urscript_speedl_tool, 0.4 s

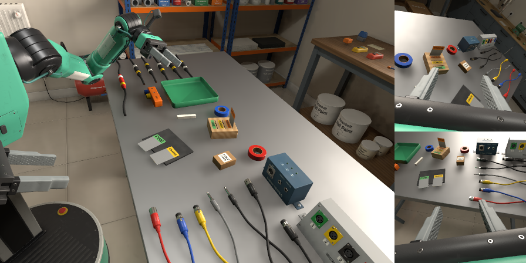R -230 349 305, 67 54 51, 65 -7 -76, 62. L -59 349 802, 77 38 -51, -39 -35 -85, 73. Camera 580, 4 62 78, 100 -7 0

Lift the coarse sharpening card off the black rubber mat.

speedl(in_tool([0.022, -0.100, 0.214, -0.03, -0.06, 0.12]), a=5) # right
rq_move(110) # right
speedl(in_tool([0.014, 0.035, -0.019, -0.03, -0.14, -0.70]), a=5) # left
rq_move(86) # left
